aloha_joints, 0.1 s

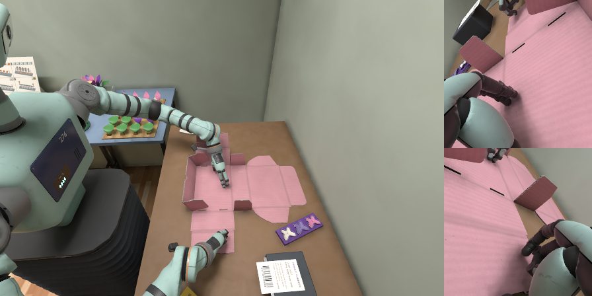R joints 37 49 -52 104 56 -45 29, 475 -126 3, 10 13 -99, 73 66 17, 31, tips 10 9 91, 13 68 91, 5 36 63. L joints 40 45 -41 88 96 -65 -20, 499 161 12, 3 -2 -100, -38 92 -3, 81, tips 12 12 102, 17 -89 104, 3 -89 105. Torso joints 273. Base. Camera 477 -419 725, 4 73 -68, 100 -7 -1
[0.702, 0.784, -0.712, 1.535, 1.671, -1.143, -0.347, 1.00, 0.012, 0.012, 0.102, 0.017, -0.089, 0.104, 0.003, -0.089, 0.105, 0.646, 0.863, -0.912, 1.810, 0.978, -0.783, 0.499, 0.38, 0.010, 0.009, 0.091, 0.013, 0.068, 0.091, 0.005, 0.036, 0.063, 0.273, 0.000, 0.000, 0.000]

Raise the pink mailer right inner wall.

[0.698, 0.759, -0.723, 1.490, 1.672, -1.141, -0.377, 1.00, 0.012, 0.006, 0.103, 0.018, -0.090, 0.104, 0.004, -0.094, 0.105, 0.619, 0.870, -0.903, 1.781, 1.011, -0.631, 0.425, 0.36, 0.018, 0.011, 0.090, 0.013, 0.069, 0.091, 0.005, 0.036, 0.063, 0.272, 0.000, 0.000, 0.000]
